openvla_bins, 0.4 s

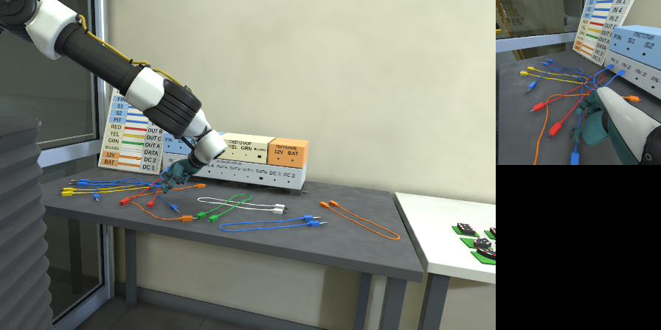R -267 72 1122, -56 83 -2, -38 -23 89, 17, tips 16 25 124, 15 69 126, 6 43 74, -10 40 66, -21 39 60. Base. Camera 395, 6 -97 -23

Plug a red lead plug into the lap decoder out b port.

131 129 116 126 95 132 43 128 128 128 128 128 128 128 128 128 128 128 128 128 128 128 128 128 128
